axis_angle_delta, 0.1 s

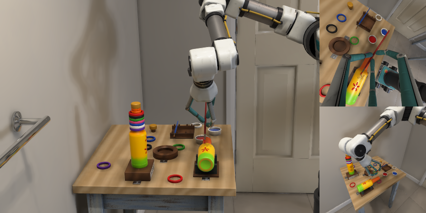R 449 -11 130, 3 -58 -81, -100 -4 0, 15, tips 0 -6 199, 16 8 199, -16 8 199. Camera 337 1419 636, 17 -94 -30, -98 -17 -5

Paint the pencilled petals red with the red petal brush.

position: -0.1 0.1 -0.2; gripper: 0.0; thumb: 0.0 1.1 -0.4; index: 0.0 -0.8 -0.1; middle: 0.0 -0.7 -0.1
